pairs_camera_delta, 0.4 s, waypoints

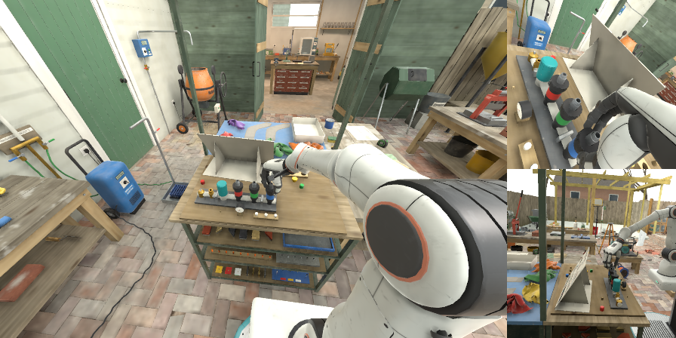R 83 88 798, -1 76 65, -45 -59 67, 41, tips 21 33 177, 34 96 178, 9 96 178, -13 57 86, -30 57 78. Base. Head 6 40. Camera 712, 0 -77 -64

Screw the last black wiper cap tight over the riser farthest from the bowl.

position x=-1 y=+0 z=+0 rotation rx=+0.2 ry=+10.9 rz=+8.4 grip=-14 thumb thumb_x=+2 thumb_y=+19 thumb_z=-4 index index_x=-1 index_y=-8 index_z=-2 middle middle_x=-1 middle_y=-8 middle_z=-3 ring ring_x=-1 ring_y=+1 ring_z=-4 little little_x=+0 little_y=+2 little_z=-5 | base forward=+0 left=+0 turn_left=+0.0
